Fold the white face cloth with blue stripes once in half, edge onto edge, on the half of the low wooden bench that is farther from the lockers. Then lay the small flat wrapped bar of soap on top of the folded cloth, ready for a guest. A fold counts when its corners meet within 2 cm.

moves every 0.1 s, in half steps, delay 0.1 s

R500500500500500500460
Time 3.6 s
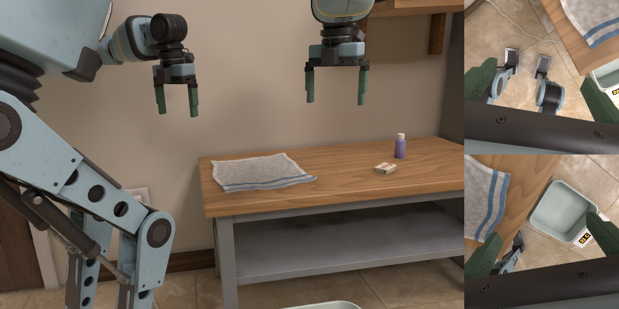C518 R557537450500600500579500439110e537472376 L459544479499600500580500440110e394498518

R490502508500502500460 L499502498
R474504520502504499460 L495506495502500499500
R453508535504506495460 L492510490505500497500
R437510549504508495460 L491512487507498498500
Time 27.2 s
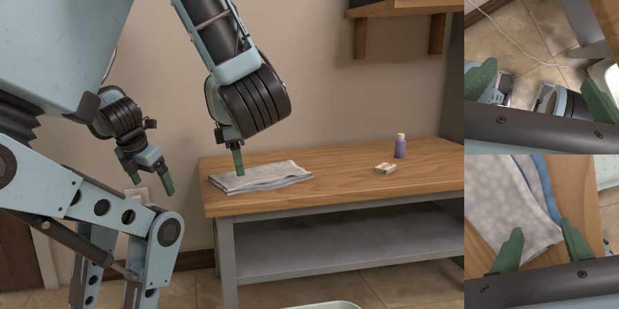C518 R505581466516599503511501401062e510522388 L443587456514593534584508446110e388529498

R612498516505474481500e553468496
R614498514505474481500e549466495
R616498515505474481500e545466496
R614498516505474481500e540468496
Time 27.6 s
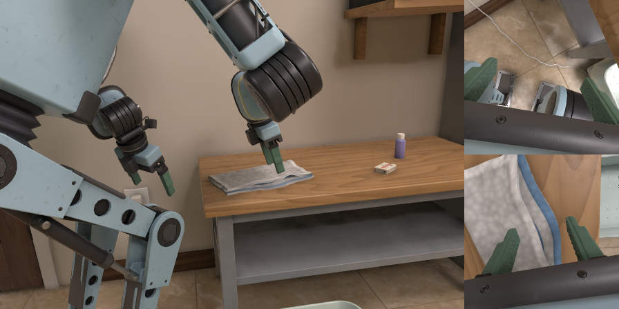C518 R530581469529595511531502405062e520515387 L443587456514593534584508446110e388529498

R612496516505476481500e535470499
R612496516505478483500e533470501
R612496516506482487500
R610498515507484489500
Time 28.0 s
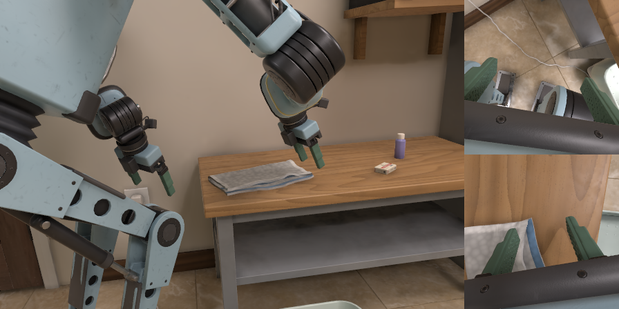C518 R555580472538590520546500411062e528509388 L443587456514593534584508446110e388529498

R610496515507484489500
R610496515507484489500
R610496515507486489500
R607498517507486489500
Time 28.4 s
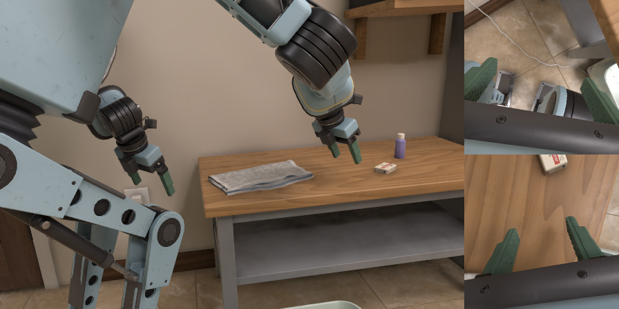C518 R580580476542586530557501418062e533505392 L443587456514593534584508446110e388529498

R599506518505486491500
R584518519504488493500
R557532520
R532536519
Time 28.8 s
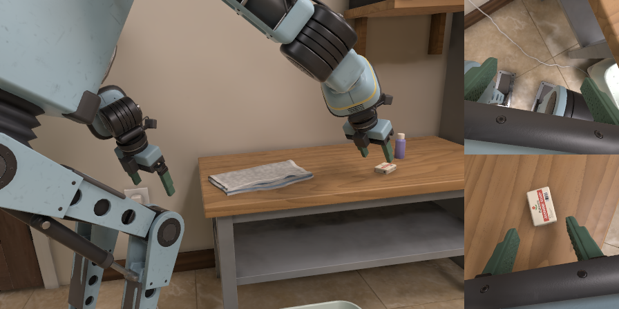C518 R598583479544582536563500422062e534504403 L443587456514593534584508446110e388529498

R511526513
hold
R498502499
hold
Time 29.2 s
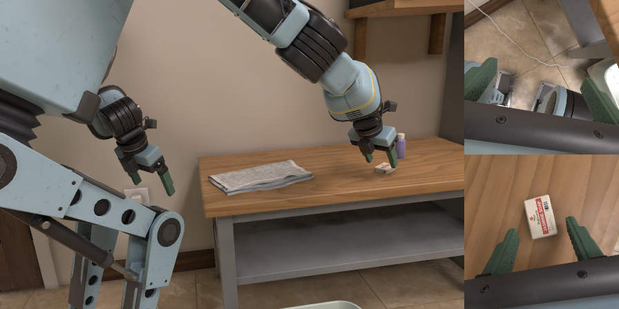C518 R600586481544582536563500422062e533505408 L443587456514593534584508446110e388529498

R502502501500500500495
R509508506503498497500
R517516513506496493495
R519520515
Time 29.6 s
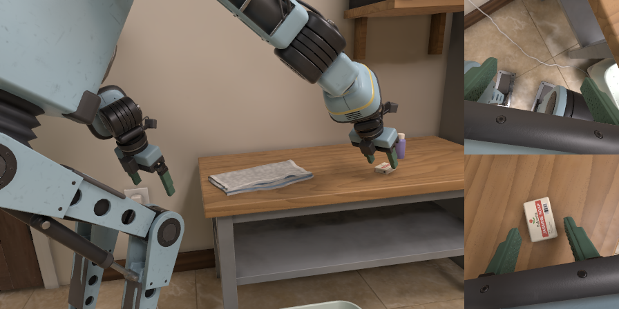C518 R602588482545581538564500423052e533505411 L443587456514593534584508446110e388529498

R515518512502500499495
R512518509
R511518507
hold
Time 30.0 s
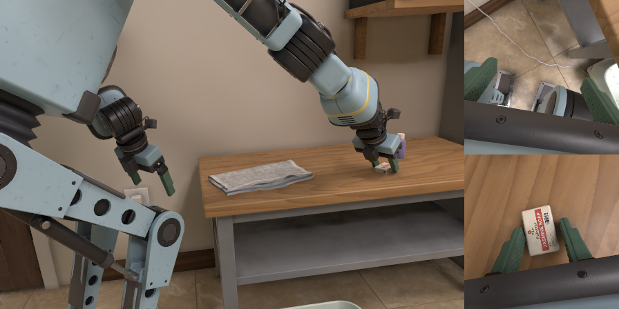C518 R605592485546580539564501423046e531505422 L443587456514593534584508446110e388529498

R501504502
hold
R499504502500498500495
hold
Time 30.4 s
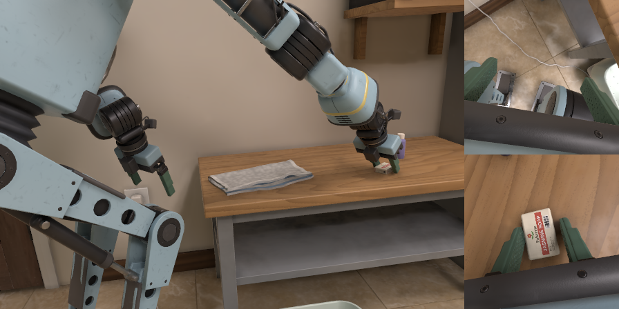C518 R605592485546580539564500423044e530504424 L443587456514593534584508446110e388529498

R498504501500500500495
R498504499500500500495
R498504499500500500495
hold
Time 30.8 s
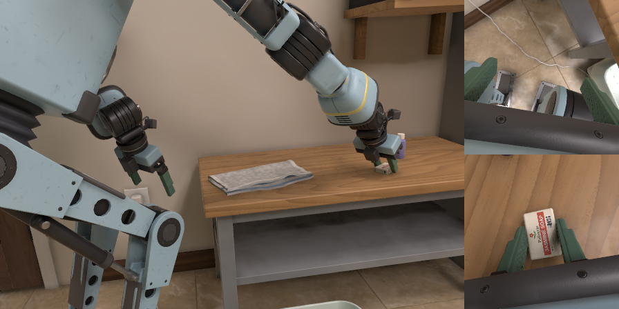C518 R605592485546580539564500424037e530505423 L443587456514593534584508446110e388529498

R498504499500500500495
hold
hold
R492490492
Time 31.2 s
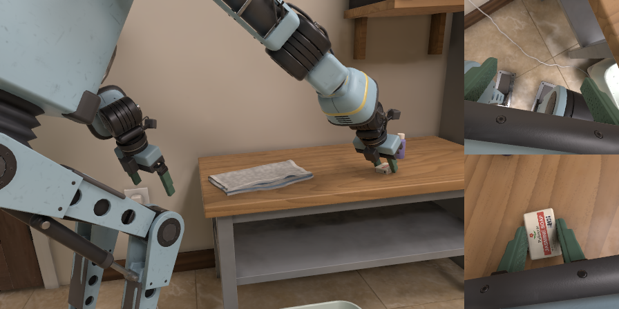C518 R605592485546580539564500424037e530505423 L443587456514593534584508446110e388529498

R483476485e521498423
R478464482
R461460483
R447456481
